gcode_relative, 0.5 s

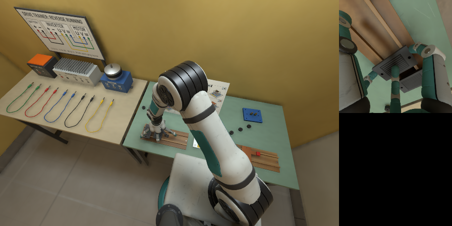R 353 371 31, 0 -1 -100, 1 100 -1, 144, tips 0 -119 127, 56 -17 147, 69 95 129, 2 -4 136, -56 -16 147. Base. Camera 8 207 909, 50 12 -86, 25 -97 0

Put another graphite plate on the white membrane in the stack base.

G91 G1 X9.1 Y-54.2 Z66.0 A0.0 B0.0 C-18.6 S144.4
